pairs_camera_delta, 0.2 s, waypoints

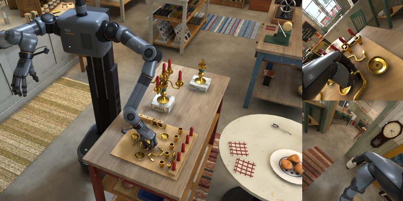R -589 -68 1317, 0 77 63, -26 61 -75, 96, tips 17 -13 122, 29 106 123, 6 107 125, -18 107 121. L -16 259 1545, 5 75 66, -91 -24 34, 11, tips 17 -33 123, 25 -60 124, 6 -62 124, -13 -41 64. Base. Camera 1205, 0 -78 -63

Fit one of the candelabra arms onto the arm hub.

R: position x=+0 y=+0 z=+0 | L: position x=+0 y=+0 z=+0 grip=-11 thumb thumb_x=+2 thumb_y=-15 thumb_z=-5 index index_x=-1 index_y=+9 index_z=-3 middle middle_x=+0 middle_y=+7 middle_z=-3 ring ring_x=+0 ring_y=+0 ring_z=-3 | base forward=+0 left=+0 turn_left=+0.0
